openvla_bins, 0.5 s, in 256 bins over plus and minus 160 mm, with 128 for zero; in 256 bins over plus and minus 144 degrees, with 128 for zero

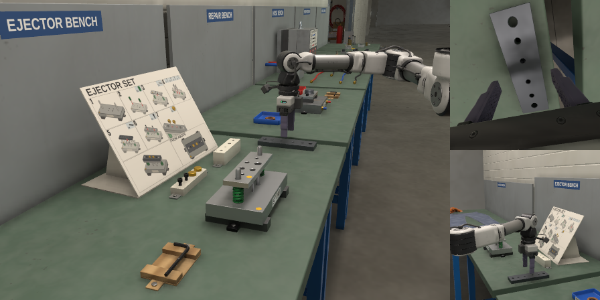R 208 -66 1350, 3 95 32, 39 -30 87, 76. Base. Camera 435, -2 -95 -32

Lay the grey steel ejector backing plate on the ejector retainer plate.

128 156 138 128 128 128 177 128 128 128
